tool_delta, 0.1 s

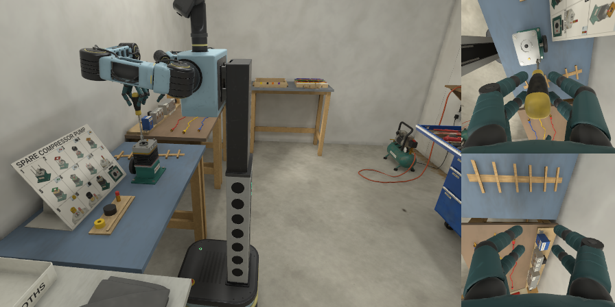R -429 343 1501, -35 93 14, -94 -34 -8, 46, tips 18 -31 131, 19 31 131, -19 31 131, -19 -31 131. L -433 306 1233, 0 100 0, -96 0 29, 29, tips 19 23 131, 19 -23 131, -19 -23 131, -19 23 131. Base. Camera 667, 0 42 91, 100 0 0

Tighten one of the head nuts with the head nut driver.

R500500500t500500500i500500500m500501500r500499500 L500500492500500433500t499501499i500500500m500500500r500500500 B500500500
